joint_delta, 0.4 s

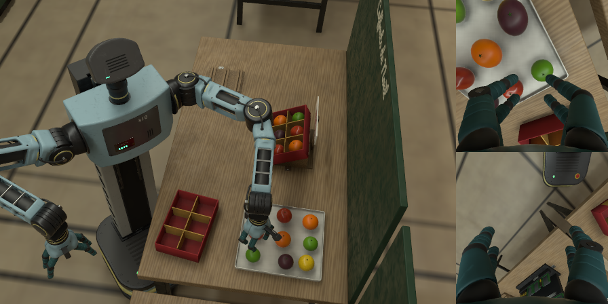R joints -3 119 11 117 -61 83 119, 387 -351 238, 0 0 -100, 0 100 0, 112, tips 19 -66 131, 19 66 131, -19 66 131, -19 -66 131. L joints 96 32 -105 73 -82 79 -37, 568 189 91, 0 0 -100, 23 -97 0, 41, tips 19 28 131, 19 -29 131, -19 -28 131, -19 28 131. Torso joints 699. Base. Camera 1178 -337 1581, -51 34 -79, 55 84 1

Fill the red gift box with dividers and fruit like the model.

R502500499501500501501500i500500500m500500500 L501502500503499499502501t500501500i500500501m500500500r500500501 B507519449
